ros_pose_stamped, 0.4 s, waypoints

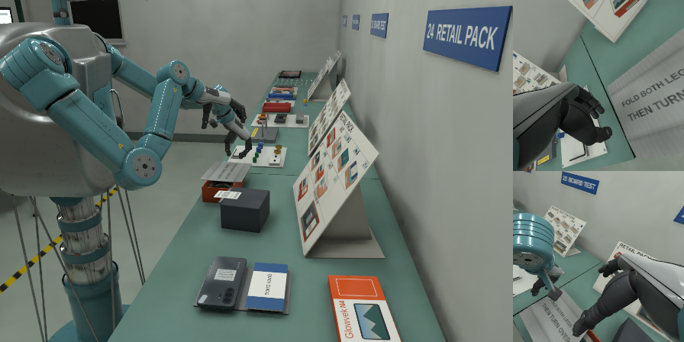R 456 33 242, 15 39 -91, 98 2 18, 96, tips 15 -12 123, 21 105 124, 4 106 125. L 503 201 78, -21 25 -95, -98 -2 21, 29, tips 15 -25 124, 21 -69 125, 4 -69 125. Base. Camera 410 -1138 537, 12 92 -37, 99 -13 -1
right_pose: {position: {x: 0.4561, y: 0.0327, z: 0.2419}, orientation: {x: -0.671, y: -0.709, z: -0.201, w: 0.081}}
right_gripper: {position: 0.0960}
right_thumb: {thumb_x: 0.0153, thumb_y: -0.0123, thumb_z: 0.1229}
right_index: {index_x: 0.0209, index_y: 0.1050, index_z: 0.1245}
right_middle: {middle_x: 0.0045, middle_y: 0.1060, middle_z: 0.1251}
left_pose: {position: {x: 0.5025, y: 0.2006, z: 0.0782}, orientation: {x: -0.693, y: 0.701, z: 0.164, w: 0.013}}
left_gripper: {position: 0.0286}
left_thumb: {thumb_x: 0.0154, thumb_y: -0.0249, thumb_z: 0.1238}
left_index: {index_x: 0.0211, index_y: -0.0686, index_z: 0.1251}
left_middle: {middle_x: 0.0041, middle_y: -0.0685, middle_z: 0.1249}
base: {forward: 0.0000, left: 0.0000, turn_left: 0.000}

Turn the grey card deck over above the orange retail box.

right_pose: {position: {x: 0.4572, y: 0.0340, z: 0.2456}, orientation: {x: -0.687, y: -0.691, z: -0.199, w: 0.109}}
right_thumb: {thumb_x: 0.0153, thumb_y: -0.0124, thumb_z: 0.1233}
right_index: {index_x: 0.0209, index_y: 0.1058, index_z: 0.1244}
right_middle: {middle_x: 0.0045, middle_y: 0.1061, middle_z: 0.1251}
left_pose: {position: {x: 0.5021, y: 0.2021, z: 0.0706}, orientation: {x: -0.851, y: 0.511, z: 0.113, w: -0.048}}
left_gripper: {position: 0.0299}
left_thumb: {thumb_x: 0.0155, thumb_y: -0.0242, thumb_z: 0.1239}
left_index: {index_x: 0.0211, index_y: -0.0692, index_z: 0.1252}
left_middle: {middle_x: 0.0041, middle_y: -0.0695, middle_z: 0.1249}
